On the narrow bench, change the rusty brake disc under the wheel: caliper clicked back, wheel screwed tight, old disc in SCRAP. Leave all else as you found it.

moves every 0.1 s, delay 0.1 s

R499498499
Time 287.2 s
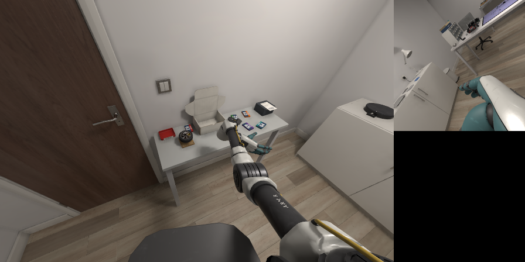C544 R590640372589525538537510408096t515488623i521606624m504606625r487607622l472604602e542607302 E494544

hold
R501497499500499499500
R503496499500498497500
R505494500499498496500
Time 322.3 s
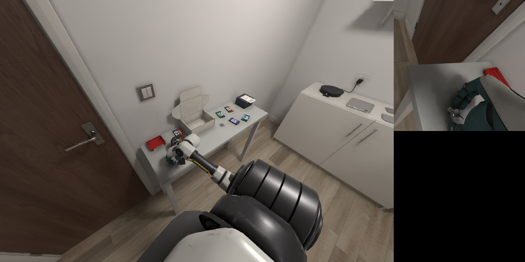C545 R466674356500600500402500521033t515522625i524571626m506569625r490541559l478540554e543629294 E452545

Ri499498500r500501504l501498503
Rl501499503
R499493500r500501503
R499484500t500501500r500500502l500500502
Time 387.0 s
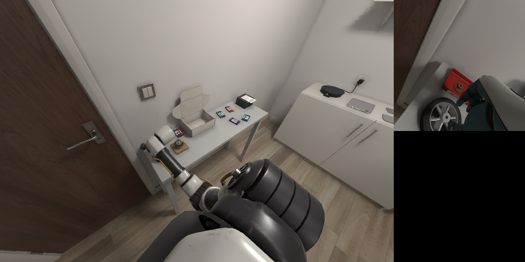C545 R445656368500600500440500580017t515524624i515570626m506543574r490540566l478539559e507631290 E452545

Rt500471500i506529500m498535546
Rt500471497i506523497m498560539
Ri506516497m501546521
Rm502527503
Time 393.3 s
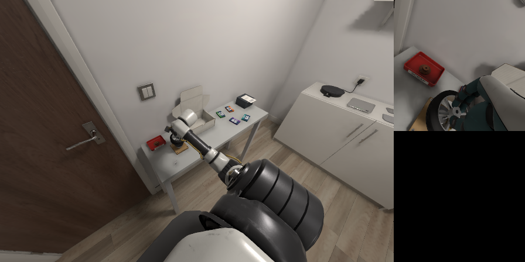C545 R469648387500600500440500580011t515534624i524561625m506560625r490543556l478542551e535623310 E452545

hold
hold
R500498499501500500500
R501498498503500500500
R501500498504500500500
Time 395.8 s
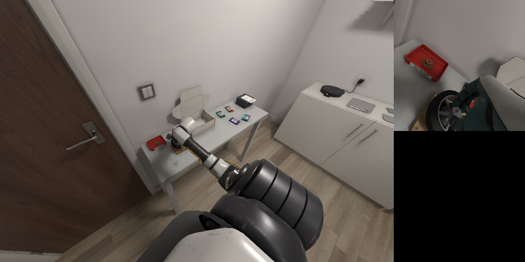C545 R470657387500600504440497580011t515534624i523561625m506560625r490543556l478542551e534626305 E452545

R500500499
hold
Rt501515495i499491497m500493497
Rt500505499i500497499m500498499
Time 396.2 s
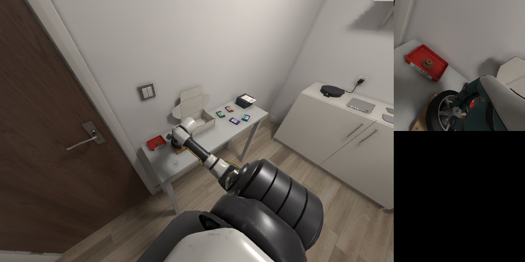C545 R470657387500600504440497580011t515534624i524561625m506560625r490543556l478542551e534626305 E452545

Rt500499500i500501500m500501500
Rt500497500i499503500m500503500
Rt500495500i499505500m500505500
Rt500489500i500510500m500510500r500500503l500499501
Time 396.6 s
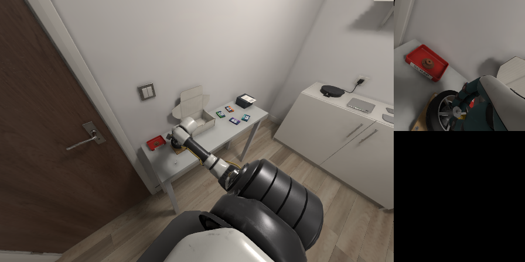C545 R470657387500600504440497580017t515531624i523564625m506563625r490543556l478542551e535626305 E452545

Rt500488500i500507500r500499504l501498505
Rt500489500i500503500m500504500r500498507l500499504
Rr500499504l500499503
Rr500501503l500500502
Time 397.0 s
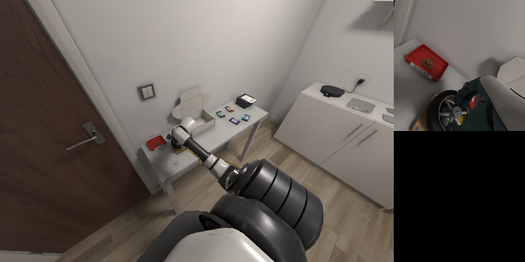C545 R470658387500600504440497580033t515522624i524571625m506571625r490541562l478540555e535626305 E452545

R500498499r500500502
R500490498r500500502l501500502
R500481497500499500500
R499476492500494500500t500499500r500500502l500500502
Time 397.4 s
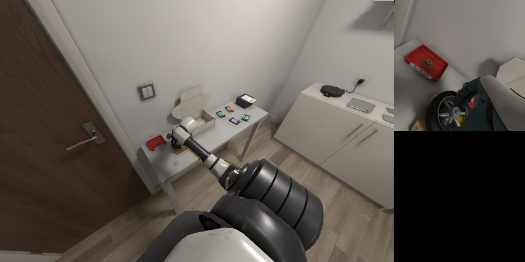C545 R470656386500600504439497580036t515520624i523570625m506570625r490541564l478540557e535626305 E452545

R498479484500488500500t500503500
R496493471499480500500t500504500r500499501l500500501
R495508461498475500500
R494520455498472500500
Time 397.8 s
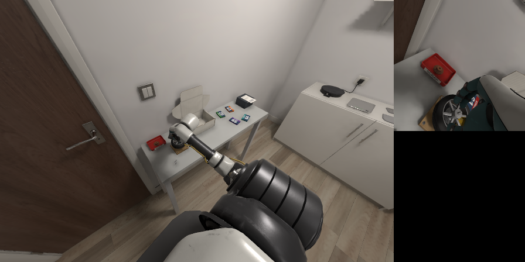C545 R469651378500600503425498566033t515522624i523570625m506570625r490541566l478540559e540624307 E452545

R494523455498472500500
R495522460498474500500
R495518467499479500500
R496512477499485500500
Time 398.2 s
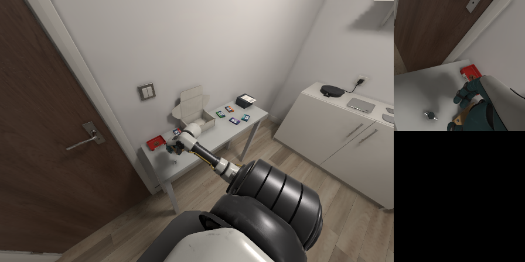C545 R467660362500600501406499534032t515523624i523570625m506570625r490540566l478540559e546625301 E452545

R497508484499490500500
R499503492
hold
hold
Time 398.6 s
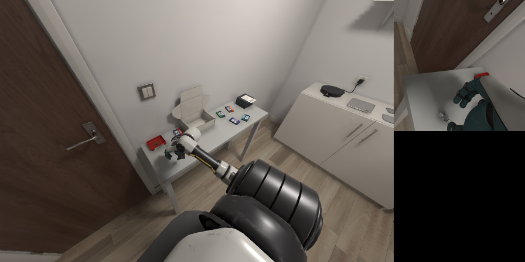C545 R466663356499600500403499522032t515523624i523570625m506570625r490540566l478540559e547626298 E452545

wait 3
R499499500
R499500500
hold
hold
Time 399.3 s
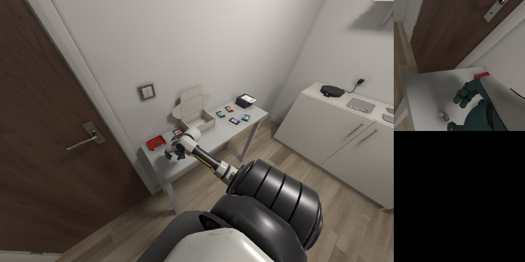C545 R466663357499600500403500523032t515523624i523570625m506570625r490540566l478540559e546627298 E452545

hold
R500501499500501500500t500501500i500499500
R500505499500503499500t500506499i500497499m500497499r500500499l501500499
R500511499500504499500t500501500i500499500m500499500r500500501l501500501
R499514499500505499500t500505499i500497499m500497499r500500499l501500500
R500516499501504500500t500500501i500501500m500501500r500500501l500500501
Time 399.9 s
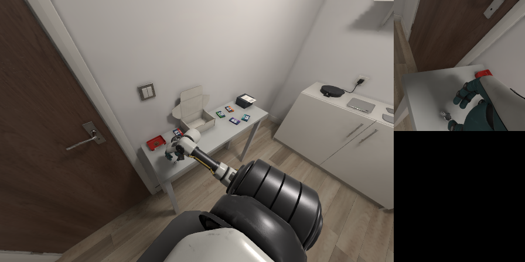C545 R466666357500600500403500526027t515526624i523568625m506569625r490540566l479539559e545628297 E452545

R500516499501503500500t500505500i500498500m500498500r500500499l500500499
R500512499t500499501i500500501m500499501r500500501l500500501
R499508499t500503499i500499500m500498500r500500499l500499500
Rt500498500m500500501r500500501
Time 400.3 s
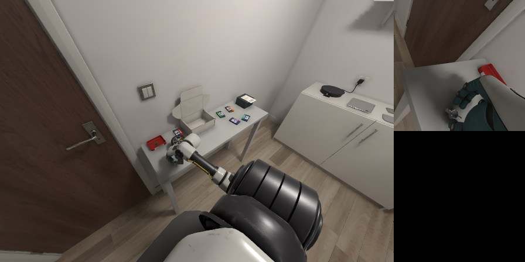C545 R466673357500600500405500530024t515528624i523567625m506567625r490540566l479539559e543630293 E452545

hold
R500499500
hold
R500499499
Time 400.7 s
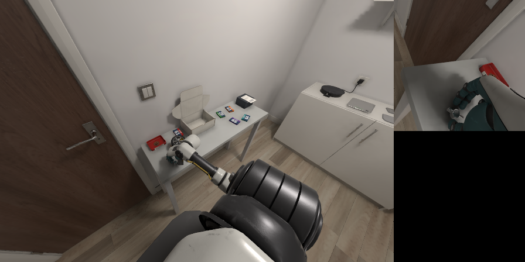C545 R466674357500600500405500530025t515527624i523567625m506567626r490540567l478539559e543630293 E452545

Rt500504500i500497500m500494499
hold
Ri500497501m500494500
Rt500503500i500497500m500496500
Rt500503500i500496500m500495500
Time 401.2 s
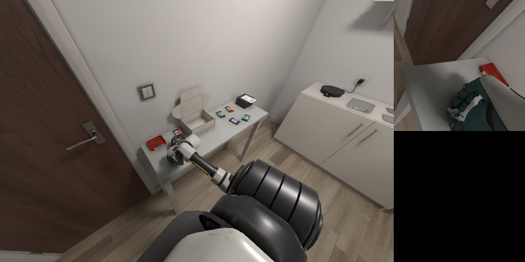C545 R466674357500600500405500530017t515531624i523564626m506561625r490540567l478539559e543630293 E452545

Rt500503500i500495500m500495500
Rt500503500i500496500m500495500
Rt499499500i500495500m500499500
Ri500495500m500501500
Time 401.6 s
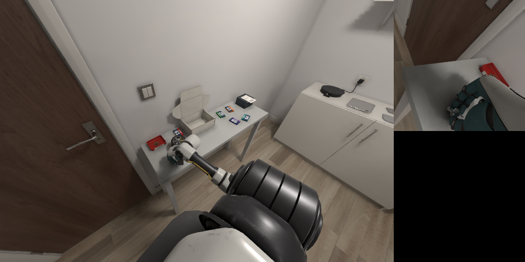C545 R466674357500600500405500530010t516533624i524559625m506556626r490540567l478539559e543630293 E452545

Rt500501500i500499500m500499500
Rt501508498i500499499m500496498r500500499
Rt502512497i499498499m500494498r500500497l501501498
R499494500t501508498i499498499m500496498
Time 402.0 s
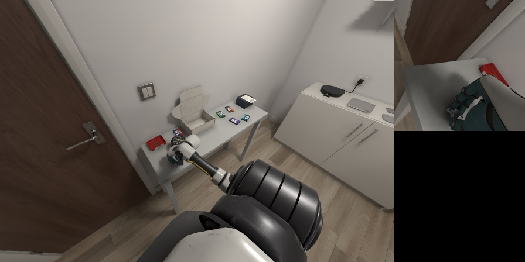C545 R466674357500600500405500530009t515533624i524557626m506556626r490540566l478539559e543630293 E452545

R499484502t500508498i499496498r500500497l501501497
R500473506i499495498m499496498r500500497
R501464510r500500497l500500498
R501458515t500509497r500500497l500500498
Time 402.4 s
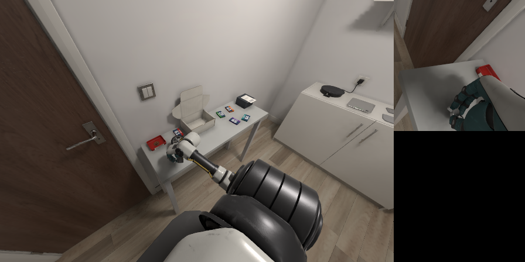C545 R466668358500600500405500530007t516534624i524557625m506555625r490540563l479540556e545628295 E452545

R501452520m500496498r500500497l500500498
R502456529l500501498
R503469540r500501497l500501498
R504484546i499495498m500495498l500501498
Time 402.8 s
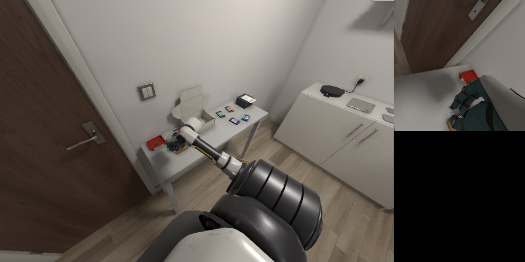C545 R467650368500600501405500530006t516535624i524558625m506555625r490540559l479540553e547619311 E452545

R503493547
R503500537t501511497i499494498r500501499l500501499
R502505523
R501506510500501500500r499501499
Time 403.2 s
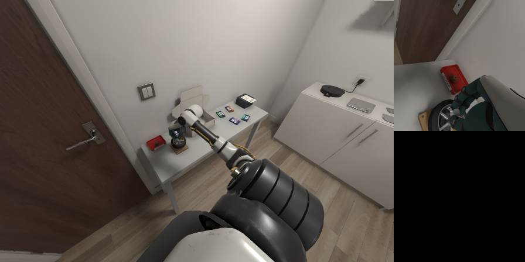C545 R469648384500600500405500530006t516535624i523557625m506555625r490541557l478541552e542615318 E452545

R500503502m500494497r499501499
hold
hold
hold
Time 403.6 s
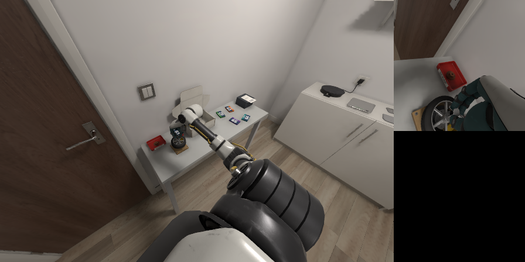C545 R469650387500600499405500531006t516535624i524557625m507555625r490542556l478542551e540615319 E452545

hold
hold
R500498498
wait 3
R500499500500500501500
R501500501499500503500
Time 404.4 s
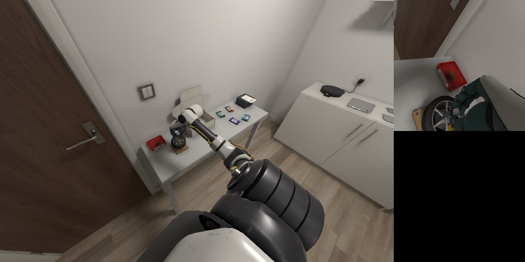C545 R469650387500600500405500531006t516535624i524557625m507555625r490542556l478542551e540615319 E452545

R502501501498500504500
R502501500
R501502499
R499503498
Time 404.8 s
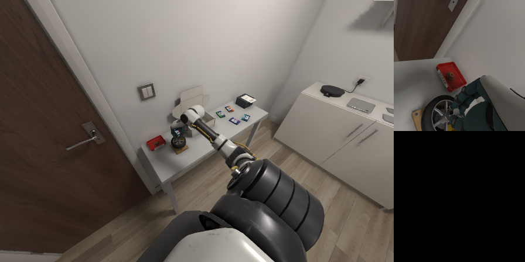C545 R470651387496600498405497531006t516535624i524557625m507555625r490542556l478542551e542614319 E452545

R499504498
R499504499
R500503499
hold
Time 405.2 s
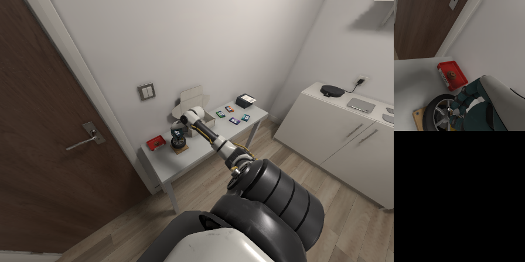C545 R469653387496600498405497531006t516534624i524557625m507554625r490542556l478542551e541615319 E452545

Rt500512496m499496498r500501499
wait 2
Rt500506498i499497499m500498499
Rt501500500i500499500m501500500r500499500
Rt500497500i500502500m501502500
Rt500496500i500504500m500504500
Rt500491500i500510500m500512500r500499502l500499501
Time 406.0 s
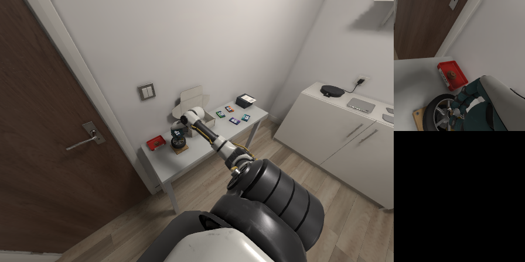C545 R470653387496600498405497531010t516532624i524559625m507556625r490542556l478542551e541615319 E452545

Rt500493500i500509500m500514500r500499504l500500503
Rt500496500i500506500m500508500l500499504
Rr500499506l501497504
R499494499l501498505
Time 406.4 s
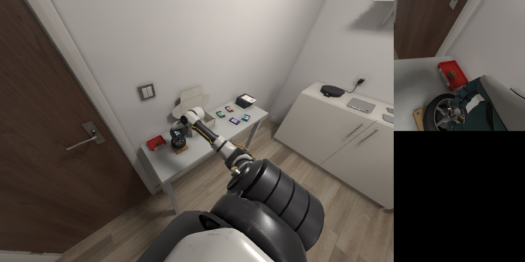C545 R470654387496600498405497531028t515525624i524568625m506569625r490541560l478541554e541615319 E452545

R499487500r500500504
R500483501502505502500r500500502
R500486501505512506500r500500502l500500501
R501491500508518509500
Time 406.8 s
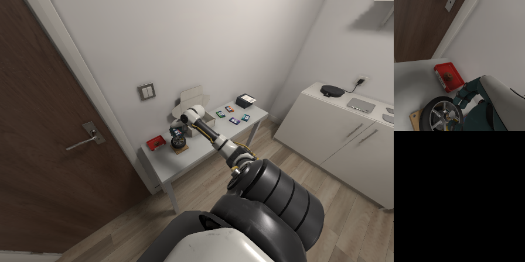C545 R470649388495600500406495535028t515525624i524568625m506568625r490540565l478539559e543614319 E452545

R500491500510522512500
R499491501510523513500
R499492501508521512500
R499494501506516509500
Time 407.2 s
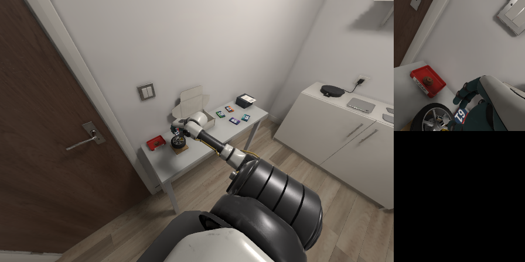C545 R469646389481597516423475559028t515525624i524568625m506568625r490540566l478539559e551616312 E452545

R498496500505511506500
R498497500503507503500
hold
hold
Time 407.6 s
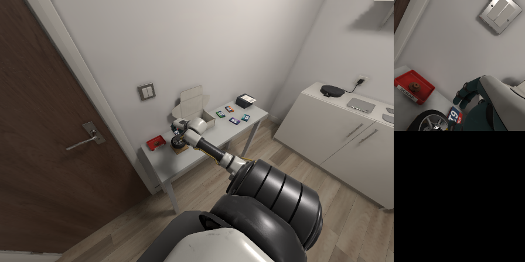C545 R468645390476594524435466568028t515525624i524568625m506568625r490540566l478539559e552621306 E452545

hold
R500499499
hold
Rt514505501i501511501m500505502r500500502
Rt539525492i502536498m500526505r500500517l501498505
Rt549544477i503559485m499557497r496527548l497507529
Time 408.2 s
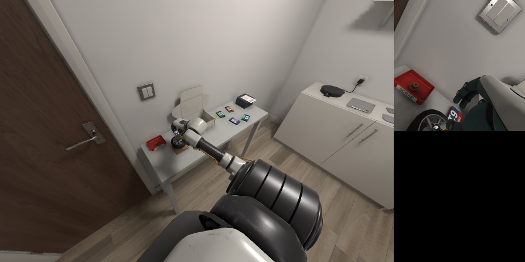C545 R469645390476594524435466568030t524528625i524575626m506572626r490540567l478539559e552621306 E452545

Rt535557461i502556475m498568482r493578545l487543544
Rt502557456i500534478m498555473r493597514l477575524
Rt487538471i500514488r497575483l483571498
Rt490515488i500506494m499507494r500526487l495534490
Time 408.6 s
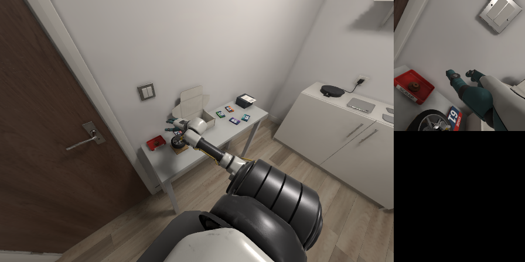C545 R469645390476594524435466568033t567594580i526637603m505647608r483625613l460595603e552621306 E452545

Rt500498503i497493507m499491508r500504497l501510493
Rt498485511i491462524m499452522r501479513l502495503
Rt488472513i491430527m500410503r504429510l507464511
Rt475461507i495424514m502409463r506407475l515430493
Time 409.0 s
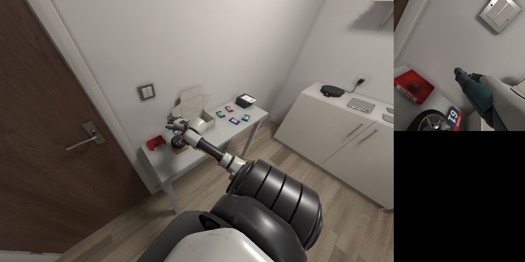C545 R469645390477594524435466568009t557593584i520617619m503618624r484625613l460611595e552621306 E452545

Rt468459495i499445500m503446453r506431450l516435466
Rt477472492i501475496r503474455l505464461
Rt487484495i500492498m501497491l505492474
Rt494495497i501497499m500499494r500500494l503500493
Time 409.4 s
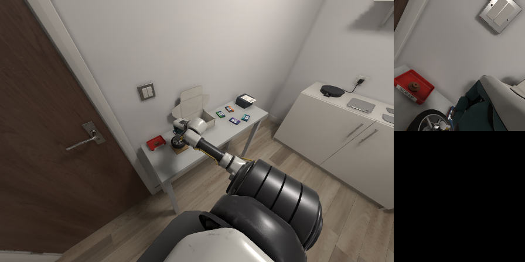C545 R469645390476594524435466568000t527548584i517552626m506544580r490540569l476539566e552621306 E452545

R499500499t499498499m500500495l501500495
R499507500t498498499
R499515501t498498498
R499519501
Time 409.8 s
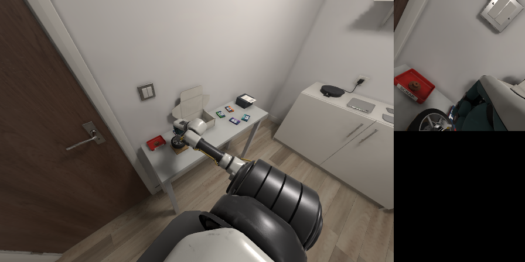C545 R468647390477594524434466568000t522545581i518548625m506543574r490540566l478539560e551621306 E452545

R500517500501500500500t499500499
R500511499
R501504499
R503500500500501500500
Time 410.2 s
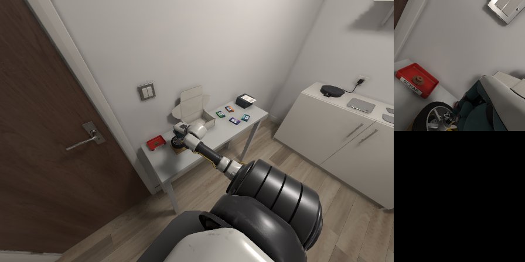C545 R469653391476594525435466567000t521544580i518548625m506544574r490540566l478539559e549623303 E452545

R507499501500502500500
R511499498500503500500
R514498494500504500500i500498500
R512499489500504500500i500498499
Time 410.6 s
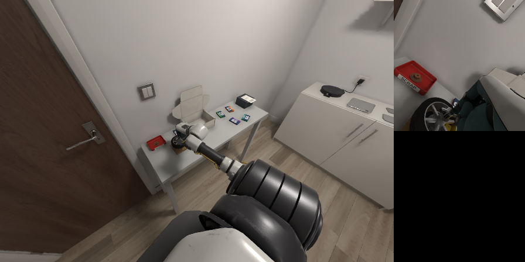C545 R472654391477594525437466569000t521544580i517550625m506544574r490540566l478539559e551623303 E452545

R507498485500504500500i500498499
R500499483500505500500i500498499
R494499483500505500500
R487499486500504500500
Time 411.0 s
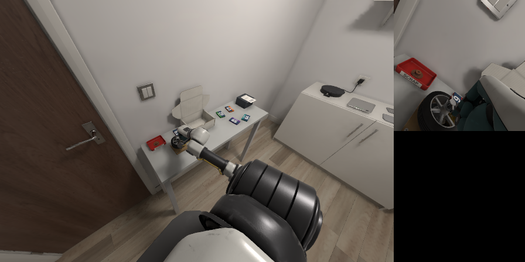C545 R474654385479594527442466574000t521544580i517546624m506544574r490540566l478539559e554624297 E452545

R483499490500504500500
R482498497500504500500
R482498503500504500500i499502501
R486498509500504500500i499502501
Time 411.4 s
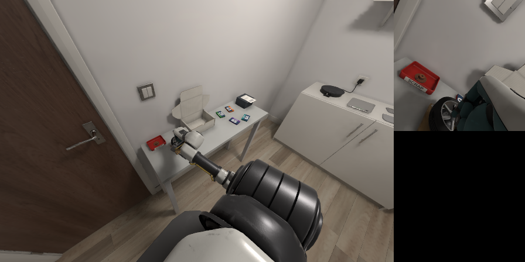C545 R468654383481594528446466577000t521544580i518544623m506544574r490540566l478539559e544629294 E452545

R491499513500504500500
R499499515500504500500i499504501
R504499515501504500500i499506502
R510499512501504500500i499505502
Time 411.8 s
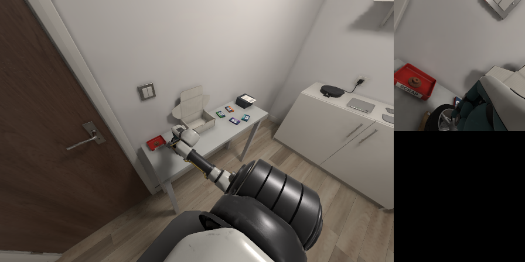C545 R467654389482594529451466580000t521544580i518545623m506544574r490540566l478539559e540629296 E452545

R514499508500504500500
R516499502500504499500i499503501
R516499496500504499500i499503501
R513499490500504500500i499501500
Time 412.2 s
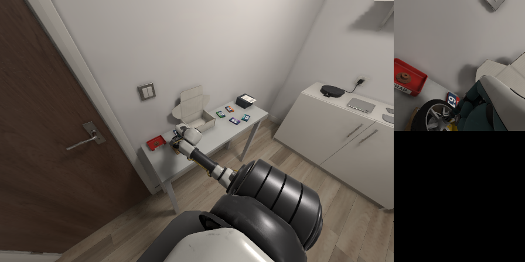C545 R472654390484594530455466583000t521544580i517551625m506544574r490540566l478539559e544628297 E452545

R509499486500505500500
R502498484500505500500i500499500
R496498483500504500500i501494498
R490498486500504500500
